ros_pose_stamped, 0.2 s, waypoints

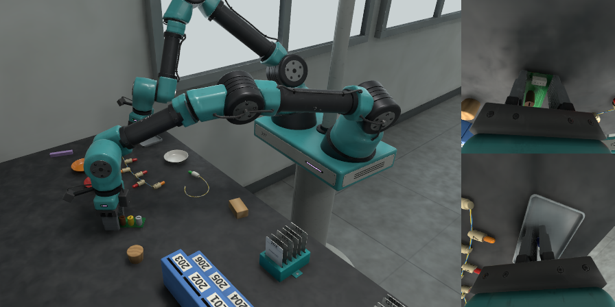R 593 -370 21, 14 -19 -97, -79 -62 1, 9. L 831 58 12, 1 0 -100, -55 -83 0, 39. Camera 995 898 693, -47 -72 -51, -84 54 0
right_pose: {position: {x: 0.5934, y: -0.3704, z: 0.0211}, orientation: {x: 0.893, y: -0.434, z: 0.107, w: 0.055}}
right_gripper: {position: 0.0086}
left_pose: {position: {x: 0.8307, y: 0.0581, z: 0.0123}, orientation: {x: -0.958, y: 0.288, z: -0.003, w: 0.000}}
left_gripper: {position: 0.0388}

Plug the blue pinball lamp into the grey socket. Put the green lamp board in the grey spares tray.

right_pose: {position: {x: 0.5933, y: -0.3704, z: 0.0271}, orientation: {x: 0.893, y: -0.434, z: 0.107, w: 0.055}}
right_gripper: {position: 0.0058}
left_pose: {position: {x: 0.8307, y: 0.0581, z: 0.0183}, orientation: {x: -0.958, y: 0.287, z: -0.003, w: 0.000}}
left_gripper: {position: 0.0288}
